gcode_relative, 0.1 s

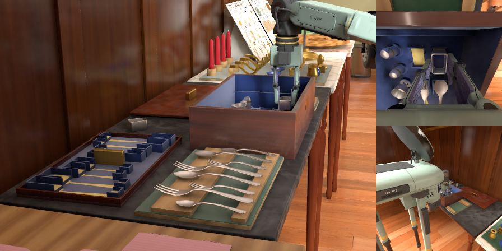R 483 157 843, 0 0 -100, -100 0 0, 33. Base. Camera 267 1643 1197, 31 -91 -28, -95 -32 -2

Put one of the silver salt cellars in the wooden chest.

G91 G1 X0.0 Y-0.1 Z-3.9 A0.0 B0.0 C0.0 S27.6
